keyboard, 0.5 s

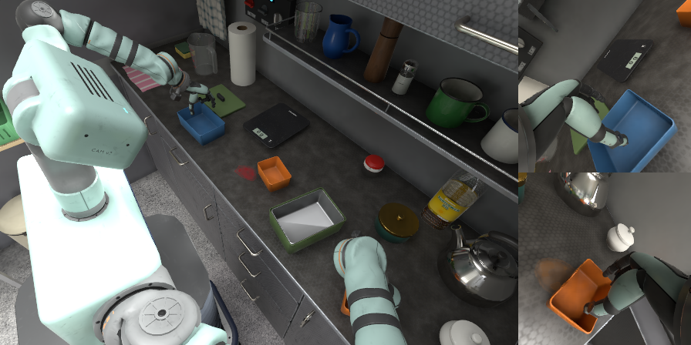R 274 693 188, -8 100 3, 91 9 -40, 36, tips 13 6 105, 13 73 105, 5 37 63. L -180 652 808, 1 100 0, -86 1 -52, 45, tips 13 0 105, 13 -78 105, 5 -37 63. Camera 768, 2 78 63, 100 -2 0

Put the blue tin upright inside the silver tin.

R> a1 w2 L> a16 f32 w18 q7 x1
